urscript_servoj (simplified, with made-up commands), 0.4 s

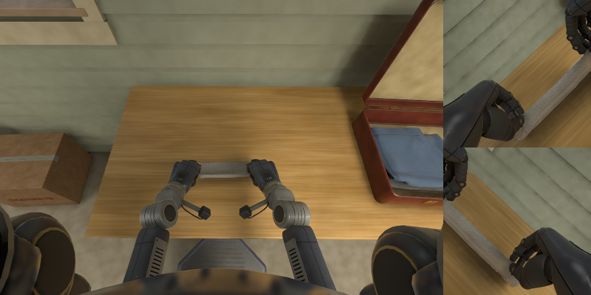R joints 5 -30 -13 108 14 -23 -25, 376 -100 894, 34 10 -94, 90 27 35, 0, tips 16 43 122, 22 60 126, 4 57 125, -12 52 122, -28 54 109. L joints 19 -34 -21 108 18 -22 -35, 371 95 894, 35 -9 -93, -91 23 -36, 0, tips 16 -45 122, 20 -59 125, 4 -54 124, -12 -51 122, -28 -53 109. Torso joints 716. Base. Head 1 60. Camera 98 1 1561, 50 1 -87, 2 -100 0
right: servoj([0.0943, -0.5311, -0.2240, 1.8899, 0.2471, -0.3935, -0.4280])
right: rq_move(255)
right: set_thumb([0.016, 0.043, 0.122])
right: set_index([0.022, 0.060, 0.126])
right: set_middle([0.004, 0.057, 0.125])
right: set_ring([-0.012, 0.052, 0.122])
right: set_little([-0.028, 0.054, 0.109])
left: servoj([0.3307, -0.5987, -0.3649, 1.8924, 0.3153, -0.3762, -0.6118])
left: rq_move(255)
left: set_thumb([0.016, -0.045, 0.122])
left: set_index([0.020, -0.059, 0.125])
left: set_middle([0.004, -0.054, 0.124])
left: set_ring([-0.012, -0.051, 0.122])
left: set_little([-0.028, -0.053, 0.109])
set_torso([0.716])
set_base([0.000, 0.000, 0.0000])
set_head([0.0182, 1.0484])

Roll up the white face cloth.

right: servoj([-0.0772, -0.5788, -0.1190, 1.8274, 0.3752, -0.2180, -0.4855])
right: set_thumb([0.018, 0.065, 0.111])
right: set_index([0.020, 0.043, 0.119])
right: set_middle([0.004, 0.050, 0.122])
left: servoj([0.1122, -0.6198, -0.2347, 1.8262, 0.4626, -0.2020, -0.6612])
left: set_thumb([0.018, -0.065, 0.112])
left: set_index([0.020, -0.041, 0.118])
left: set_middle([0.004, -0.049, 0.121])
set_head([0.0198, 1.0463])
